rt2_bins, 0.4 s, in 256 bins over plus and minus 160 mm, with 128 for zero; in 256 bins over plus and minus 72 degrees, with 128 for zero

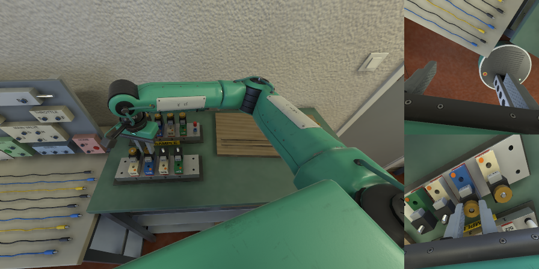R 489 44 119, 1 0 -100, 55 83 1, 23. L 382 449 290, 0 0 -100, 0 -100 0, 110. Base. Head -20 49. Camera 128 -24 556, 62 -23 -75, -34 -94 0

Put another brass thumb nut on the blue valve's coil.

0 128 128 128 128 128 68 255 128 128 128 128 128 128 0 128 128 128 128 128
